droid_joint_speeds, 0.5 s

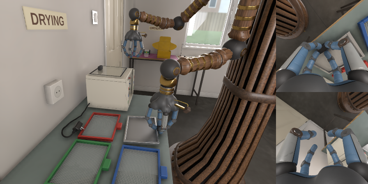R joints 46 48 -85 97 48 -98 -44, 653 -177 252, 0 0 -100, 0 100 0, 60, tips 0 -39 179, 40 0 179, 0 40 179, -40 0 179. L joints 68 -24 -25 107 -9 -84 -121, 351 380 22, 3 1 -100, -22 97 0, 33, tips 0 26 177, 15 0 178, 0 -26 178, -24 0 175. Torso joints 625. Base. Camera 332 1003 450, 20 -90 -39, -97 -24 6

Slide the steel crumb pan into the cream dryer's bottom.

[0.00, 0.00, 0.00, 0.00, 0.00, 0.00, 0.00, 0.69, 0.000, 0.000, 0.000, 0.000, 0.000, 0.000, 0.000, 0.000, 0.000, 0.000, 0.000, 0.000, 0.13, -0.39, 0.23, 0.31, 0.40, 0.50, -0.54, 0.91, 0.000, -0.006, -0.008, -0.006, -0.001, -0.006, 0.002, 0.010, -0.012, 0.006, 0.000, -0.007, 0.001, 0.000, 0.000, 0.000]
